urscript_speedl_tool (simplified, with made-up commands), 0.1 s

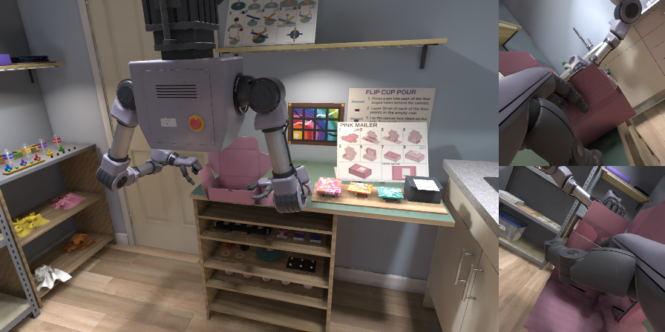R 8 630 1219, -47 88 0, -85 -45 27, 24, tips 75 65 86, 27 117 119, 5 91 125, -14 88 122, -40 103 103. L -261 555 1310, 48 87 -13, -84 50 21, 33, tips 15 -13 125, 23 -79 126, 5 -44 74, -11 -40 66, -27 -37 60. Base. Camera 1448, -1 36 93, 100 4 0

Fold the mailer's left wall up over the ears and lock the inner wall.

right: speedl(in_tool([0.000, 0.000, 0.000, 0.00, 0.00, 0.00]), a=5)
right: rq_move(232)
right: set_thumb([0.000, 0.000, 0.000])
right: set_index([0.000, 0.000, 0.000])
right: set_middle([0.000, 0.000, 0.000])
right: set_ring([0.000, 0.000, 0.000])
right: set_little([0.000, 0.000, 0.000])
left: speedl(in_tool([0.004, -0.051, 0.026, 0.07, -0.02, 0.01]), a=5)
left: rq_move(182)
left: set_thumb([0.000, -0.052, -0.005])
left: set_index([-0.006, 0.047, -0.005])
left: set_middle([0.000, 0.000, -0.015])
left: set_ring([-0.002, 0.002, -0.014])
left: set_little([0.000, 0.000, -0.010])
set_base([0.000, 0.000, 0.00])
